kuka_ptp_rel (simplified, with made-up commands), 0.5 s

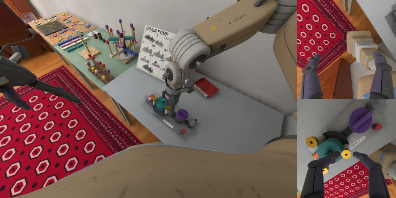R joints 110 12 -115 121 -64 7 17, 287 -163 118, 0 0 -100, -100 2 0, 31, tips 0 -24 146, 0 24 147. L joints 151 40 -122 131 -67 41 -93, 265 241 307, 0 0 -100, 0 -100 0, 126, tips 0 75 146, 0 -74 147. Torso joints 569. Base. Camera 68 -40 567, 53 -6 -84, -15 -99 -2

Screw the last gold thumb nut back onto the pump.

R: PTP_REL {A1 1.98, A2 -0.70, A3 -2.70, A4 0.40, A5 3.43, A6 0.47, A7 -60.20}
